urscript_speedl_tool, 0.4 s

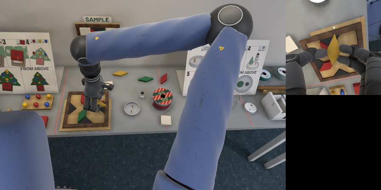R -156 792 528, 0 100 0, -26 1 -97, 26, tips 0 -26 159, 15 22 160, -15 22 160. Base. Camera 859, 6 80 59, 100 -7 0

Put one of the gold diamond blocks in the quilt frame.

speedl(in_tool([-0.018, 0.035, 0.042, 0.00, 0.00, 0.11]), a=5)
rq_move(236)
set_thumb([0.000, 0.000, 0.000])
set_index([0.000, 0.000, 0.000])
set_middle([0.000, 0.000, 0.000])
set_base([0.000, 0.000, 0.000])
